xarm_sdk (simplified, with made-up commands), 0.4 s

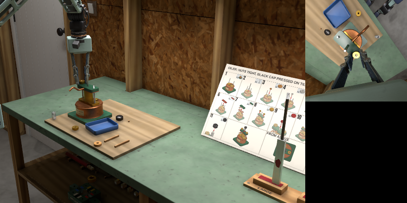R 555 143 175, -1 0 -100, -88 47 1, 25. Base. Camera -304 -1131 650, 66 66 -36, 70 -71 0
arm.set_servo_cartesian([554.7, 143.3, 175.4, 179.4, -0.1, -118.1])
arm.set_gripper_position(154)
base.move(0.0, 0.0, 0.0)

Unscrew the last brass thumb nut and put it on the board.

arm.set_servo_cartesian([557.1, 143.9, 178.5, 179.8, 0.3, -67.7])
arm.set_gripper_position(0)
base.move(0.0, 0.1, 0.0)
